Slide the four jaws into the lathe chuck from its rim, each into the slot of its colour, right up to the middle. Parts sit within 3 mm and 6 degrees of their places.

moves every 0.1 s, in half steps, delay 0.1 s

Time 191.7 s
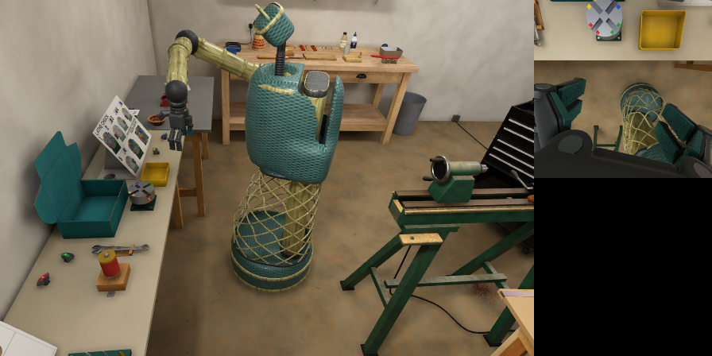C537 R420691554500600500519500598112e409622673

hold
B500500502
B500500506
B500500512
B500500518
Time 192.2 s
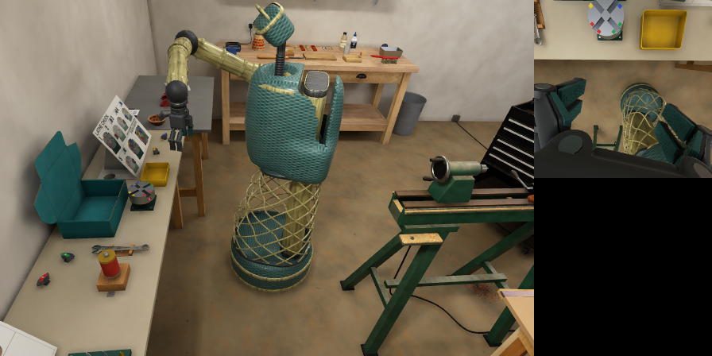C537 R421691553500600500518500598112e409622672

B500500525
R500500498 B500500531
B500500536
B500500541
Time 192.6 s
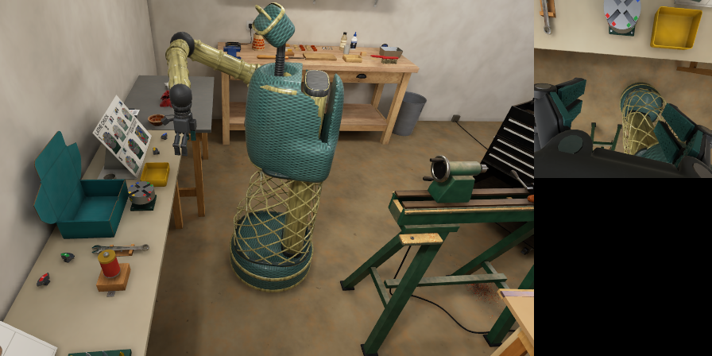C537 R427691544500600500510500600112e406622663

B500500547
R502500499 B500500552
B500500557
B500500561
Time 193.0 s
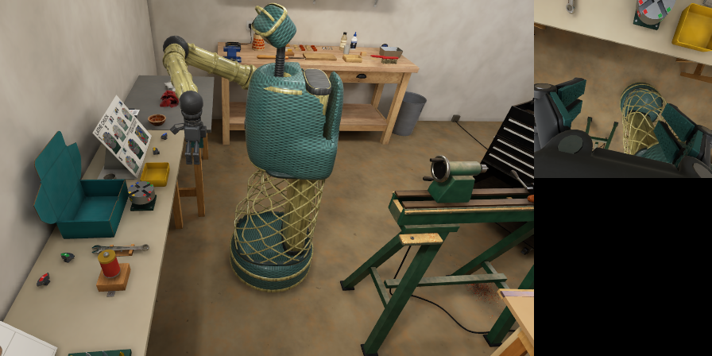C537 R438691531500600500497500600112e402622645

B500500566
B500500570
B500500573
B500500575
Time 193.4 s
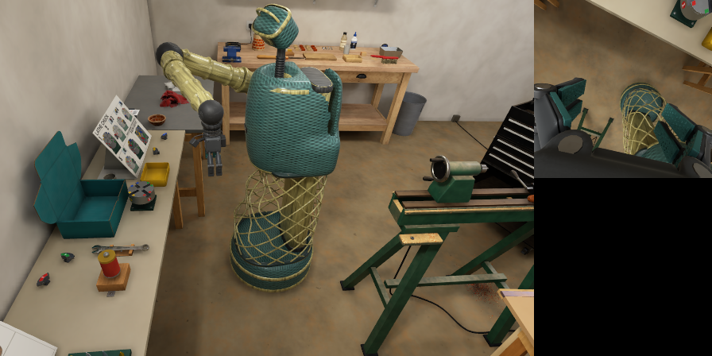C537 R459691514500600500478500597112e400622618

B500500578
B500500581
B500500582
R502500500 B500500584
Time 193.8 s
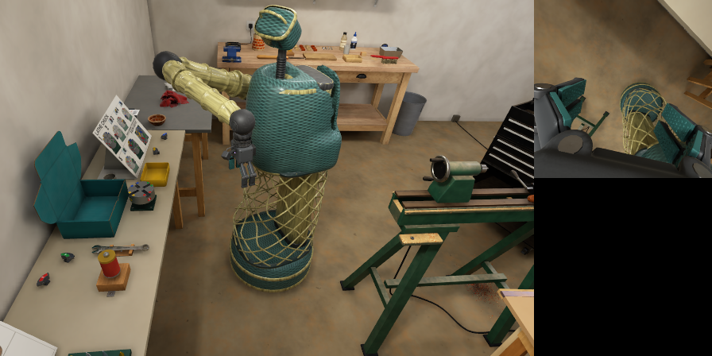C537 R491692498500600500453500588112e406622587

B500500585
B500500585
B500500585
B500500585
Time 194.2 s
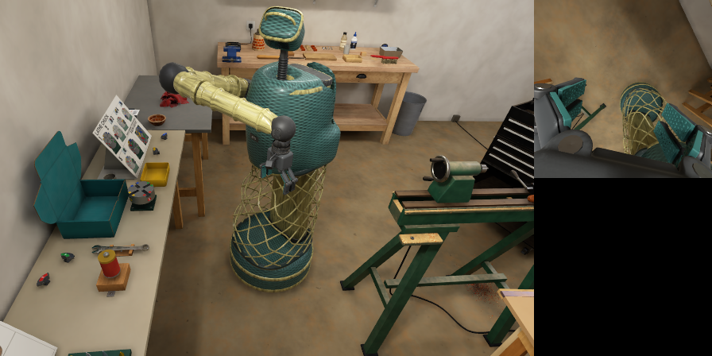C537 R525692491500600500432500573112e420622555

B500500584
B500500583
B500500581
B500500579
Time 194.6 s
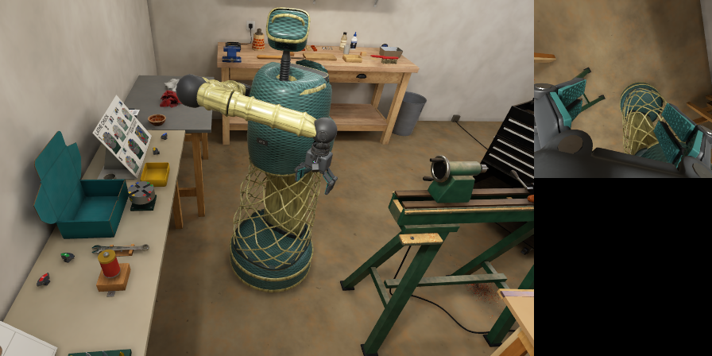C537 R559692493500600500415500553112e441622528

B500500577
B500500573
B500500570
B500500566
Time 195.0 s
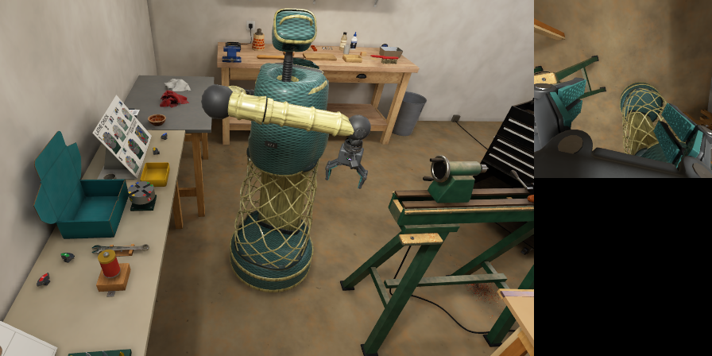C537 R589692502500600500406500533112e466622509

B500500562
B500500557
B500500553
B500500548
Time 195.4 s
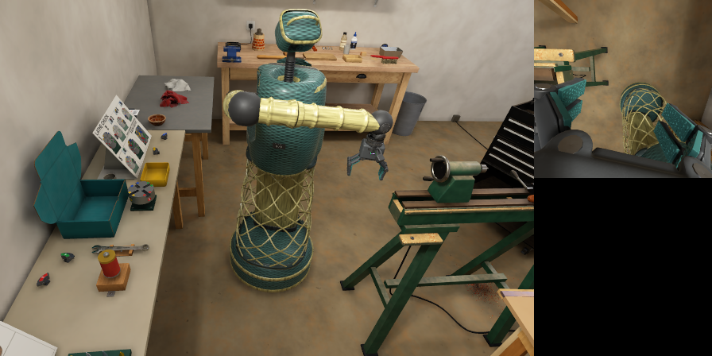C537 R611692514500600500401500515112e490622498

R498500500 B500500543
B500500537
B500500532
B500500526
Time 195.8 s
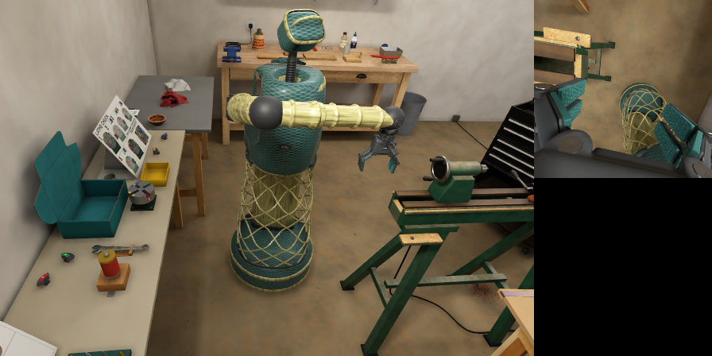C537 R624692524500600500400500502112e507622494

B500500519
R499498498 B500500513
B500500507
B502500503
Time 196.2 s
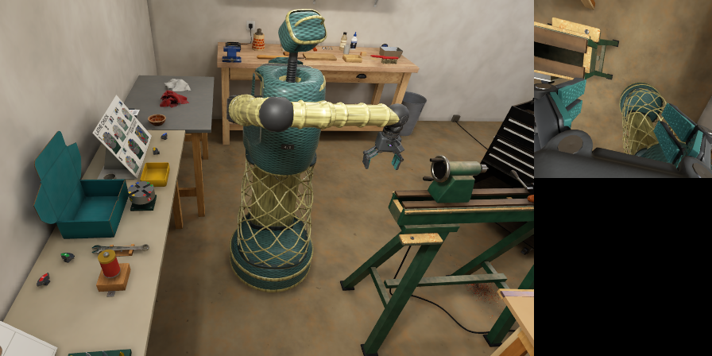C537 R629691529500600500400500497112e515622492

B507500500
B514500499
B523500499
B531500500
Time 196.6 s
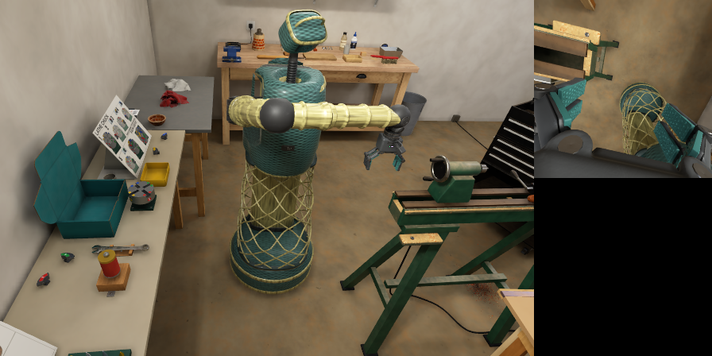C537 R629691525500600499400500497112e515622489

B538500500
B545500500
B552500499
B557500499
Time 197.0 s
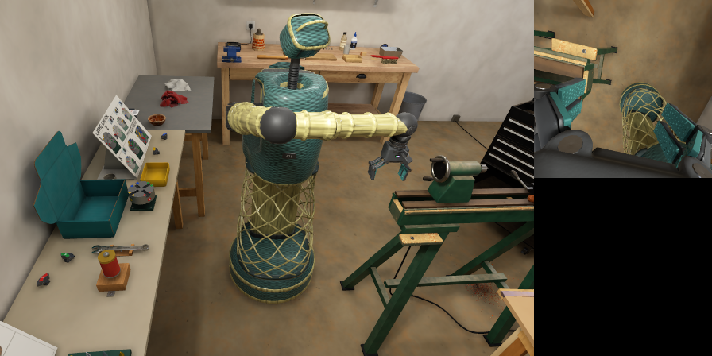C537 R630691507500600499400500497112e516622472

B562500500
B565500500
B568500500
B569500500
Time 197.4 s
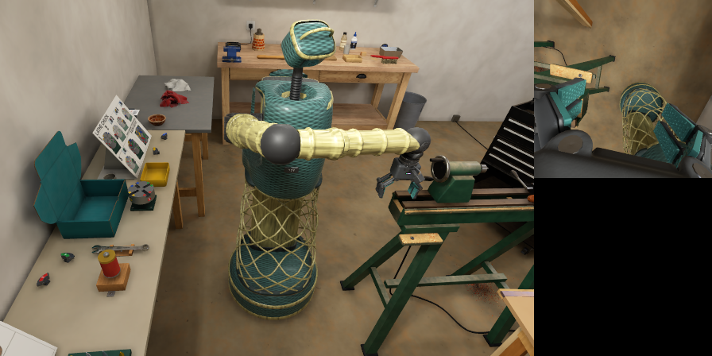C537 R630691479500600500400500497112e516622446

B570500500
B569500499
B568500499
B565500500
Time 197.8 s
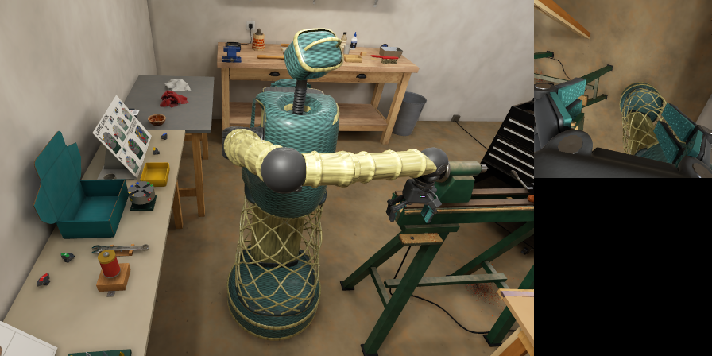C537 R631691449500600500400500497112e517622416

B563500500
B558500500
R500500502 B552500500
B546500500
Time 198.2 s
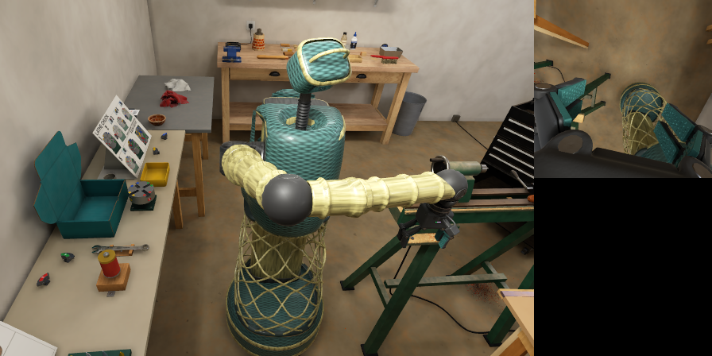C537 R632691425500600500400500497112e518622388

B540500499
B532500499
B524500500
B516500500
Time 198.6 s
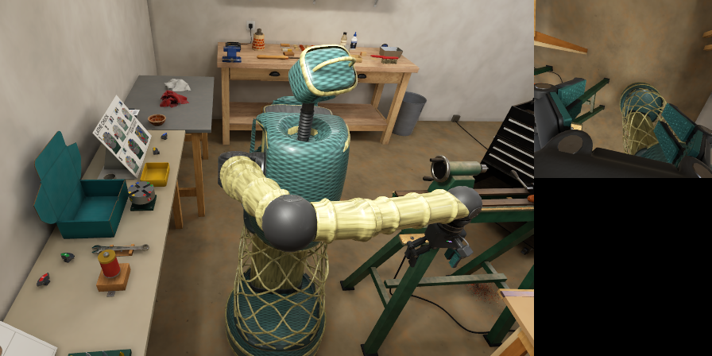C537 R632692406500600500400500497112e518622371

B508500500
B502500498
B500500493
B499500485
